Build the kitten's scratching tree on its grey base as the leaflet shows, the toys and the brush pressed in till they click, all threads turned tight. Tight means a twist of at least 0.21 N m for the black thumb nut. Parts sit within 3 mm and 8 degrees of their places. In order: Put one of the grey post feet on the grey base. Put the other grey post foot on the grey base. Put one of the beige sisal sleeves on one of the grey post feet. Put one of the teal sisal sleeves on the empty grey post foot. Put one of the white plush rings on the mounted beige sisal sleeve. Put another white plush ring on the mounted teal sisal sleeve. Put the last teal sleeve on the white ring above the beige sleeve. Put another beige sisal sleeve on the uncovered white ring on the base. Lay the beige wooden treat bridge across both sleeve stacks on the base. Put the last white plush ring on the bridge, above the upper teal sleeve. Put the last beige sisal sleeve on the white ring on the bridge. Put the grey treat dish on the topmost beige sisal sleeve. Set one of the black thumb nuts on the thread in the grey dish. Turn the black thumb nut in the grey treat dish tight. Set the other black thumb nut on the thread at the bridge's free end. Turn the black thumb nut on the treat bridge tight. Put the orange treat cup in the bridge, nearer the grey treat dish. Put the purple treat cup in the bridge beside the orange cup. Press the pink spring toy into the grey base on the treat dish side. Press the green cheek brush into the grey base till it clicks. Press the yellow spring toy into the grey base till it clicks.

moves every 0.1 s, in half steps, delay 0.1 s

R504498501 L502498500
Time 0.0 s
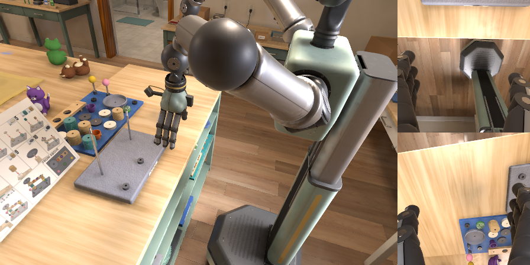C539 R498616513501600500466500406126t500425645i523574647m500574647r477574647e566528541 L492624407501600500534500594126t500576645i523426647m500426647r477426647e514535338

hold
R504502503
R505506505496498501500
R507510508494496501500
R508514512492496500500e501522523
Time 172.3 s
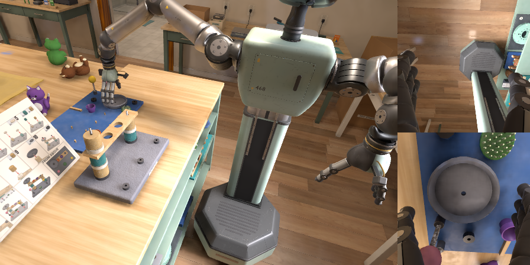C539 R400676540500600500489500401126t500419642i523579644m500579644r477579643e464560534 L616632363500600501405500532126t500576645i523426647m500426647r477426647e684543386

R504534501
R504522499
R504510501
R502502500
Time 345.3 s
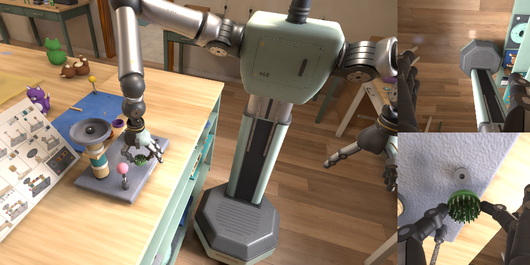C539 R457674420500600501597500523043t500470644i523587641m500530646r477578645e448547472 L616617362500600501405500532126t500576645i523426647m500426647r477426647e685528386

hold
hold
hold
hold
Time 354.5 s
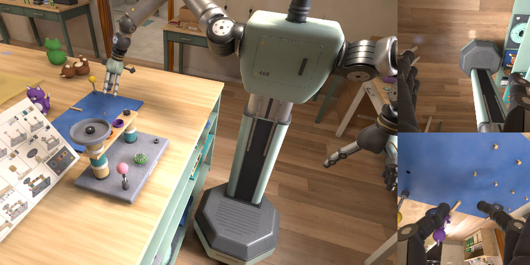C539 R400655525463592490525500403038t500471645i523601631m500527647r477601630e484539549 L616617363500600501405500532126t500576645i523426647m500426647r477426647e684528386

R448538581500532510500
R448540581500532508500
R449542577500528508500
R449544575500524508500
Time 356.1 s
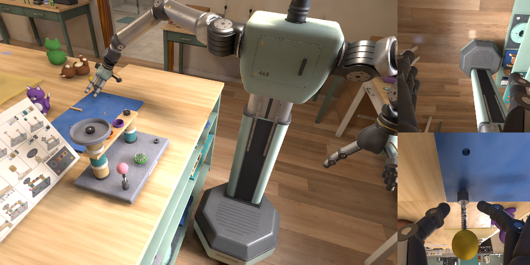C539 R374677560452587508483500401038t500471645i523601631m500527647r477601631e469568546 L616617363500600501405500532126t500576645i523426647m500426647r477426647e684528386

hold
hold
hold
R491512504
R478526506
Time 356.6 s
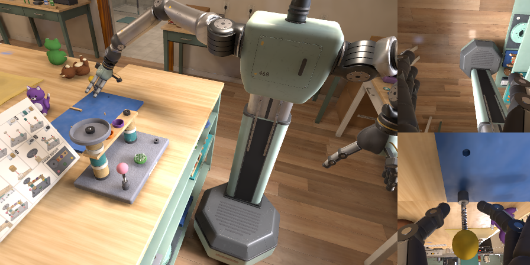C539 R374677560452587508483500401038t500471645i523601631m500527647r477601631e470567547 L616617363500600501405500532126t500576645i523426647m500426647r477426647e684528386

R472530506
R472528506
R478520506
R487510503
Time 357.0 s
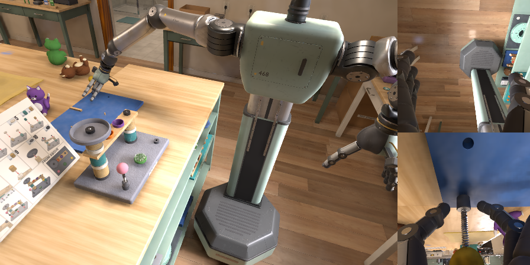C539 R368684561452587508483500401038t500471645i523601631m500527647r477601631e464575542 L616617363500600501405500532126t500576645i523426647m500426647r477426647e684528386

R496502501
hold
R502498502
hold
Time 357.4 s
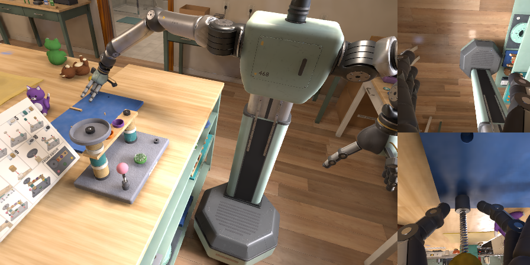C539 R367685562452587508483500401038t500471645i523601631m500527647r477601631e463578539 L616617363500600501405500532126t500576645i523426647m500426647r477426647e685528386

hold
Rt500503499i500502498m500498500
Rt500506499m500495500
Rt500506500
Rt500505500i500502498m500495500
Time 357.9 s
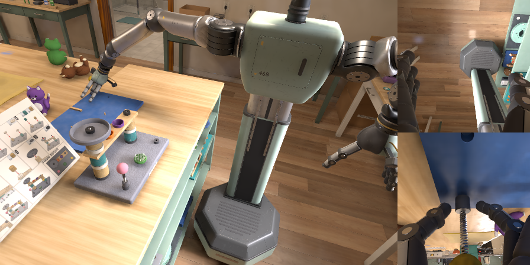C539 R366685562452587508483500401033t500474645i523601631m500524647r477601631e462578539 L616617363500600501405500532126t500576645i523426647m500426647r477426647e685528386

Rt500505500m500495500
Rt500505500m500495500
Rt500505500m500495500
Rt500505500m500495500
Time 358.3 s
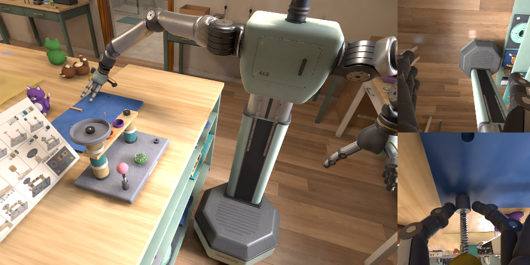C539 R366685562452587508483500401022t500479645i523600632m500519647r477601631e462578539 L616617363500600501405500532126t500576645i523426647m500426647r477426647e685528386

Rt500502500m500495500
Rt500505498i500502498m500492497r500501499
Rt500514494i500499500m500478490r500498501
Rt500523488i500496503m500466480r500495504
R504494501t500525488i500494504m500464479r500493505
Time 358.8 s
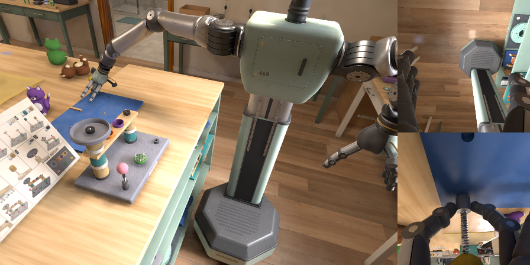C539 R367685562452587508483500401017t500482645i523599632m500516646r477600631e462578539 L616617363500600501405500532126t500576645i523426647m500426647r477426647e685528386

R504480501t500525488i500495504m500464479r500495504
R506464501i500497502r500497502
R516456493500494500500r500499501
R528452483500488500500t500521490i500499501m500467482r500498501
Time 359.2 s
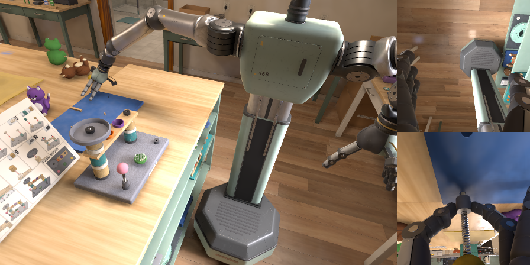C539 R367682562452587508483500401015t500483644i523590639m500515646r477591639e463575541 L616617363500600501405500532126t500576645i523426647m500426647r477426647e685528386

R552454468500482500500t500516494i500496502m500475488r500496502
R571458452500474500500t500511496i500495503m500481492
R582464442500468500500t500514495i500497502m500477490r500496502
R585470438498464500500t500517493i500497502m500473487r500495503
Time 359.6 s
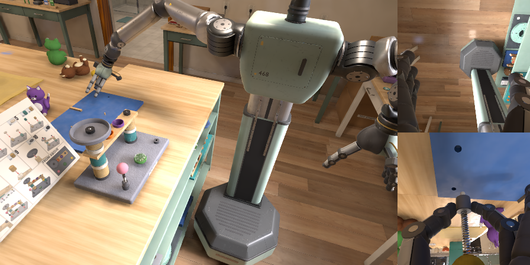C539 R376672555451587502496501400015t500483644i523586641m500516646r477587641e472562548 L616617363501600501405500532126t500576645i523426647m500426647r477426647e685528386

R582478440498462500500t500520491i500498501m500470484r500495503
R577482443498462500500t500522490i500500499m500467482
R575488446498462500500t500525488i500501499m500464479
R572488450498462500500i500499501
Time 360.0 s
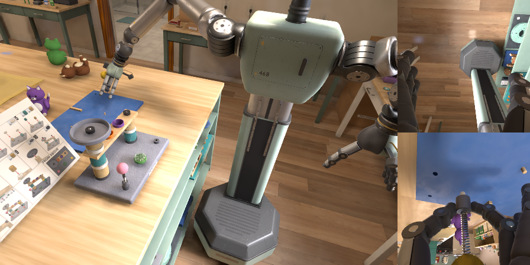C539 R394667541453587489523501403015t500483644i523584643m500515646r477582644e482551553 L616617363500600501405500532126t500576645i523426647m500426647r477426647e684528386

R570490451500462500500t500524488i500495502
R568490451500462500500i500497502
R568492451498462500500t500519492i500499500m500471485e508466489
R563492452498462500500t500514494i500498501m500477489r500499500e490454471
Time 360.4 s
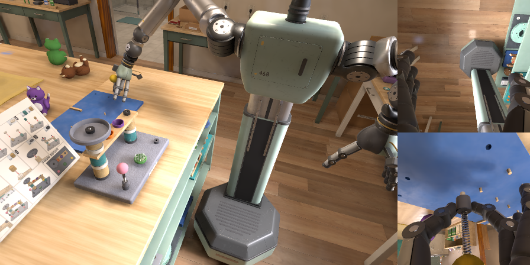C539 R408665529458588477549501413015t500483644i523581644m500516646r477581644e488544554 L616617363500600501405500532126t500576645i523426647m500426647r477426647e684528386

R563494454500462500500t500511496i500498500m500481492e483458466
R561494454500462500500t500510496i500498501m500482493e492470478
R561494454498462500500i500498501r500498500e492476480
R558494455498462500500i500498501r500498501e482474470
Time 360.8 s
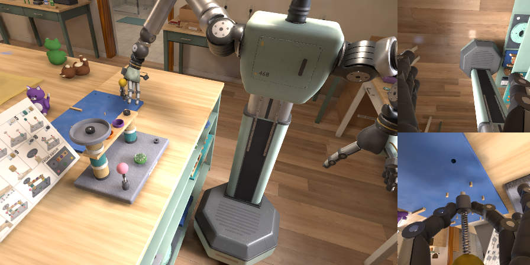C539 R422664518466588466572501431016t500483644i523579644m500516646r477580644e486535548 L616617363500600501405500532126t500576645i523426647m500426647r477426647e684528386

R560496455500462500500r500498501e480478469
R559498451500462500500t500511496i500499500
R560498449498462500500
R560498449498462500500
